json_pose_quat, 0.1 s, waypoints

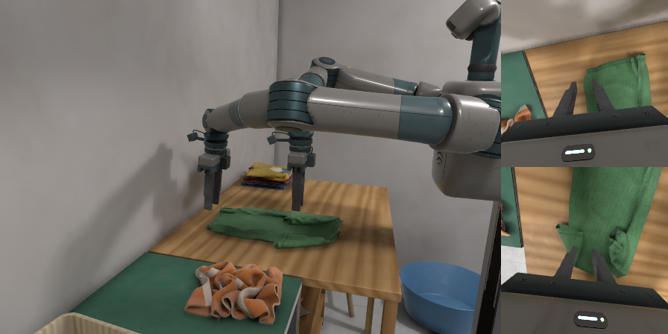R 510 79 872, 0 0 -100, 0 -100 0, 38. L 769 130 863, 10 -6 -99, -5 -100 5, 38. Base. Camera 333 1152 1254, 28 -93 -24, -96 -30 1
{"right": {"position": [0.510, 0.079, 0.872], "rotation": [0.001, 1.000, -0.002, 0.000], "gripper": 0.038}, "left": {"position": [0.769, 0.130, 0.863], "rotation": [0.028, 0.998, -0.022, 0.052], "gripper": 0.038}, "base": [0.000, 0.000, 0.000]}

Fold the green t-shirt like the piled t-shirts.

{"right": {"position": [0.510, 0.079, 0.857], "gripper": 0.034}, "left": {"position": [0.770, 0.125, 0.853]}, "base": [0.000, 0.001, 0.000]}
